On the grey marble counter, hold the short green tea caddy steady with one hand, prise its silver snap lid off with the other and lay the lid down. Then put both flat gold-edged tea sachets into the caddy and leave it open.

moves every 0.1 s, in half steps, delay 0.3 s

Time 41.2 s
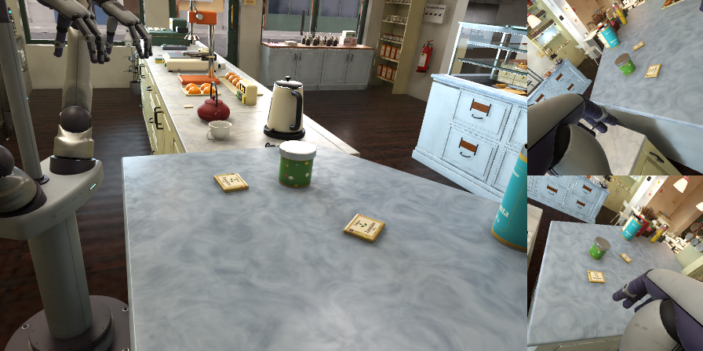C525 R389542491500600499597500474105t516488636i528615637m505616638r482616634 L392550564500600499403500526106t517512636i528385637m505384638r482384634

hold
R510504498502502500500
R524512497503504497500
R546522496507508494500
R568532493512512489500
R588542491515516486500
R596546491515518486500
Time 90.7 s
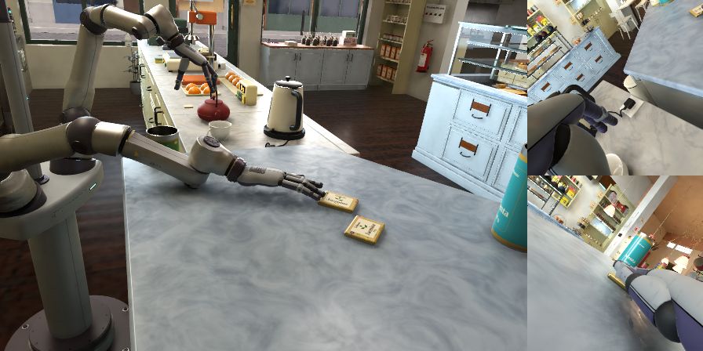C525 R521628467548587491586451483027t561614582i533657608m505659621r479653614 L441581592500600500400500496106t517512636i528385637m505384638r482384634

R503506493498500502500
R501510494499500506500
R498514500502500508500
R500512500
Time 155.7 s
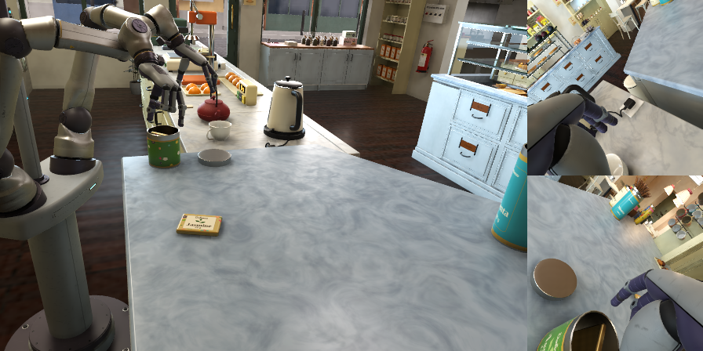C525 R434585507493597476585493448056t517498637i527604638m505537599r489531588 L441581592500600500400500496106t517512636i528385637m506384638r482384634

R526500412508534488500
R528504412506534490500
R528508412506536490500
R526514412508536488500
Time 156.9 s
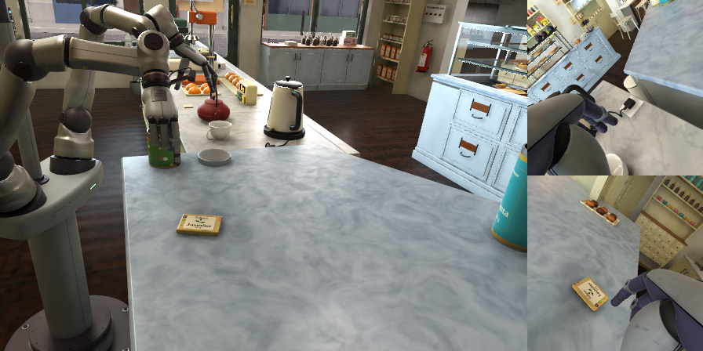C525 R451591452507600495521494403056t517498637i527604638m506537599r489531588 L441581592500600500400500496106t517512636i528385637m506384638r482384634

R524546421506532489500
R520540434504528491500
R515528454503520493500
R509516474501510496500
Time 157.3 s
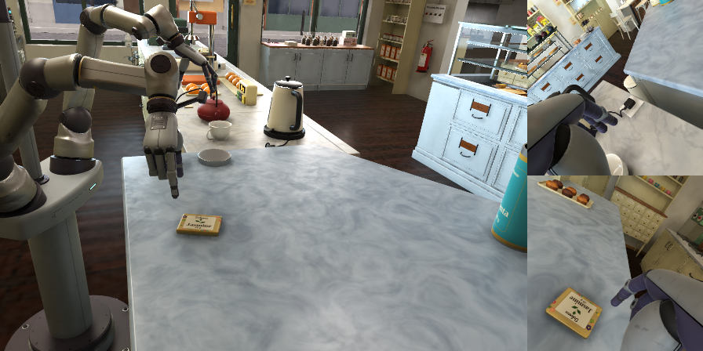C525 R456599435513599497499498400056t517498637i527604638m506537599r489531588 L441581592500600500400500496106t517512636i528385637m506384638r482384634

hold
R502500498500502500500
hold
hold
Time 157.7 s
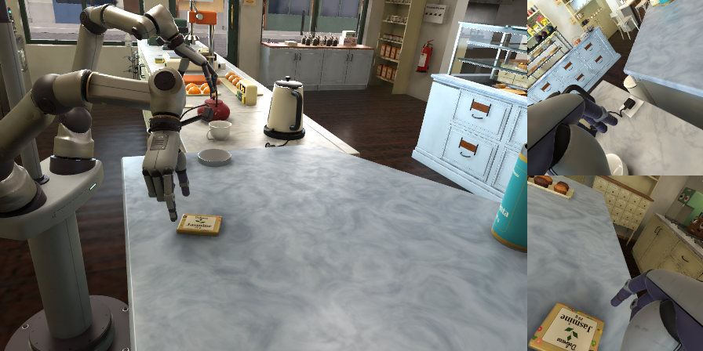C525 R459605426518598498486500401056t517498637i527604638m505537599r489531588 L441581592500600500400500496106t517512636i528385637m506384638r482384634

hold
R504510499
R508520498
R510532498
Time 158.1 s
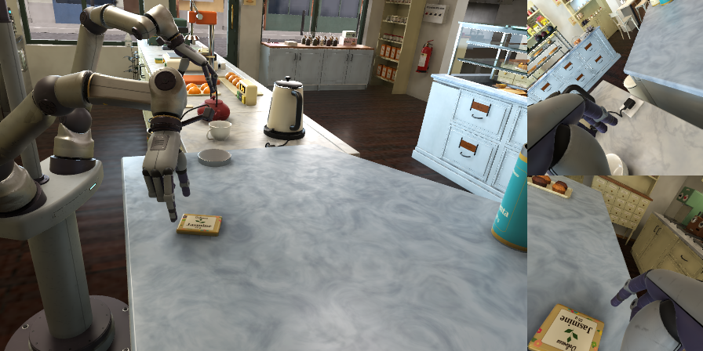C525 R459605426517598498486500401056t517498637i527604638m506537599r489531588 L441581592500600500400500496106t517512636i528385637m506384638r482384634

R510538498
R507538496
R502530500498498500500
R500518500
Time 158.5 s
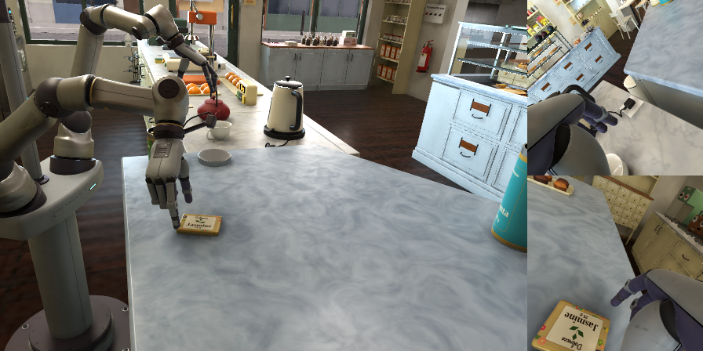C525 R461611426517598498486500401056t517498637i527604638m506537599r489531588 L441581592500600500400500496106t517512636i528385637m506384638r482384634

R500510500
hold
R500506500t500501500
hold
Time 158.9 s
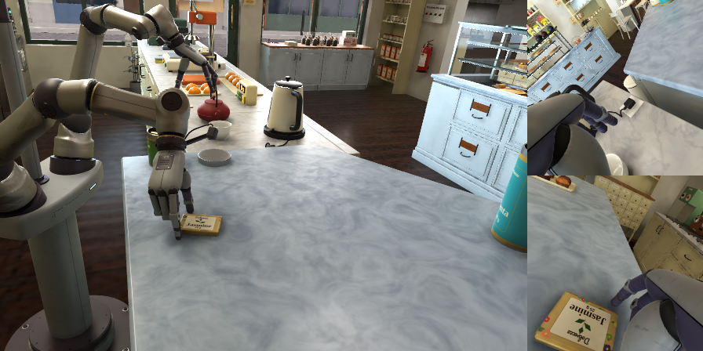C525 R461615426517598497486500401056t517497637i527604638m506537599r489531588 L441581592500600500400500496106t517512636i528385637m505384638r482384634

hold
R500504500t499505500i499494500
R500502500t500505500
Ri500494500
Rt500506500i500494500
R502502500t500506500i500494500
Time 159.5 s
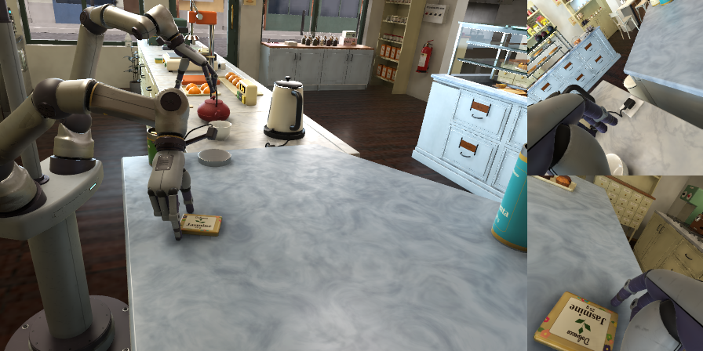C525 R461615426517598498487500401054t517498637i527601638m506537599r489531588 L441581592500600500400500496106t517512636i528385637m505384638r482384634

Rt500506500i500494500
R500502500t500507500i500494500
Rt500507500i500495500
Rt499507500i499495500
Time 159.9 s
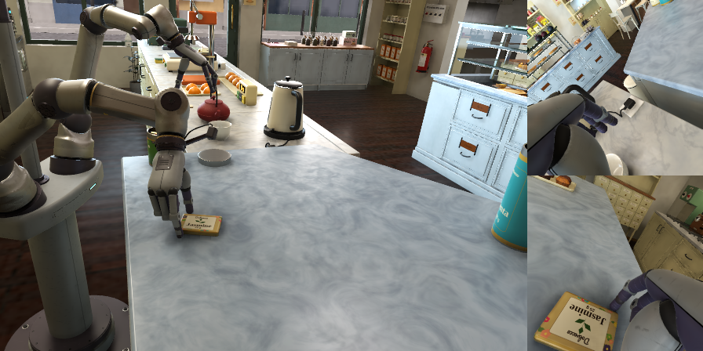C525 R461615426517598498486500401047t517502637i526594638m505537599r489531588 L441581592500600500400500496106t517512636i528385637m505384638r482384634

Rt499502500i500499500
Rt500506501i500496500m500499498r500500499
Rm500498495r500499495
R500502500500500500500
Rt500506500m500498495r500499495
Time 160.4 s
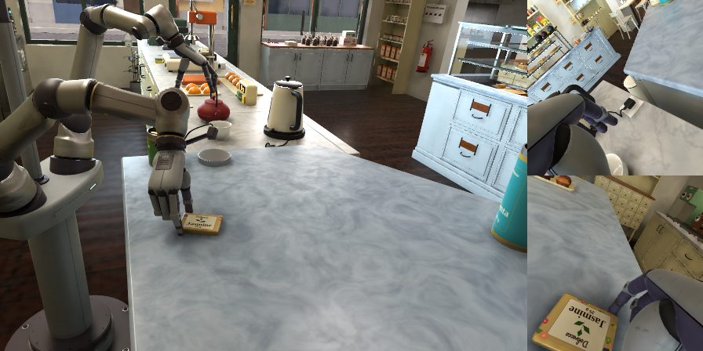C525 R461615426517598498486500401041t517505636i526589638m505537599r489531588 L441581592500600500400500496106t517512636i528385637m506384638r482384634

R498498500m500498495r500499495
R496488501
R491468504i500496500m500499497
R485452507500496500500
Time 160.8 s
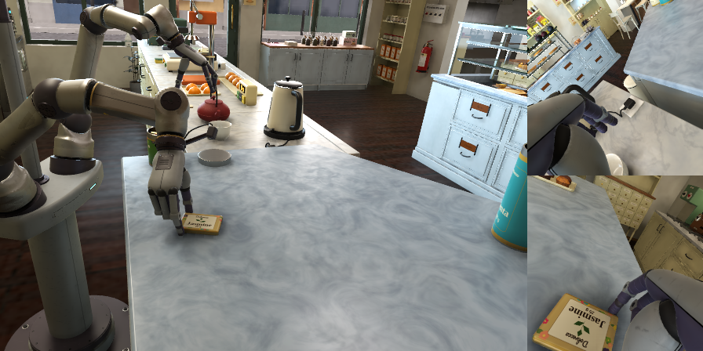C525 R461615426517598498487500401038t517507637i526588638m506534593r489530582 L441581592500600500400500496106t517512636i528385637m506384638r482384634

R484436510500486500500
R485426514500478500500
R483426526498472502500
R483432543497466505500
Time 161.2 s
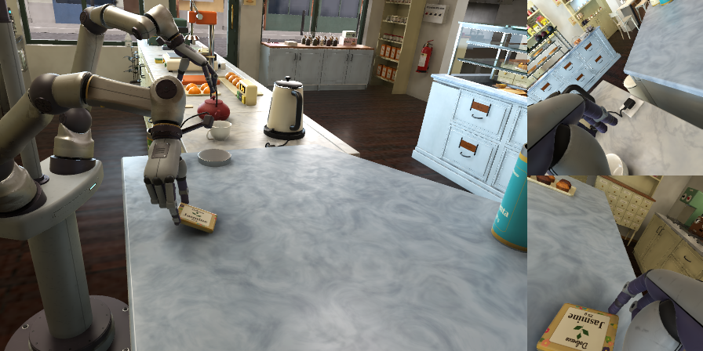C525 R459605427517598499491500400036t517508637i526588638m505533589r489529579 L441581592500600500400500496106t517512636i528385637m506384638r482384634

R479442564497462505500
R474452579495464507500
R470456590494464510500t501504500i500495499m500500499r500500499
R473460592494464510500
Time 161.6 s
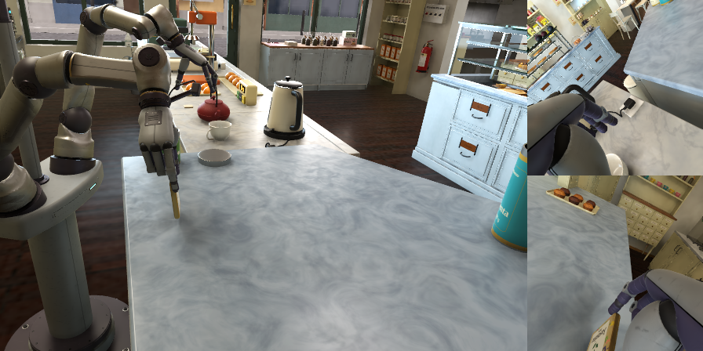C525 R455592434515599500512499401035t517508637i526588638m505533589r489529579 L441581592500600500400500496106t517512636i528385637m505384638r482384634

R471458594496464509500
R471460594496464511500
R471460594494464511500
R472460596494462510500
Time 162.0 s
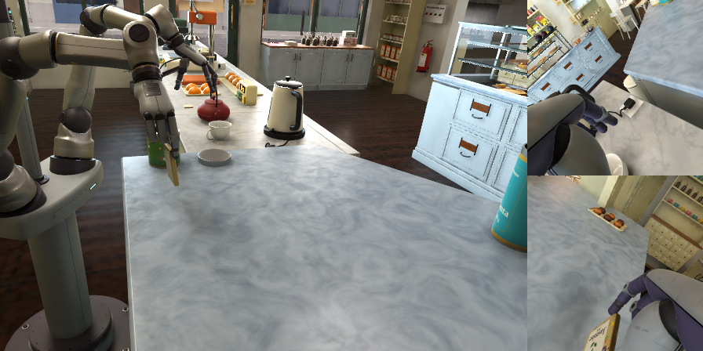C525 R449583454509600499538495408035t517508637i526587638m506533588r489529578 L441581592500600500400500496106t517512636i528385637m506384638r482384634

R471460594496464509500
R471464592496466509500
R470470599496464509500
R468480599497466507500
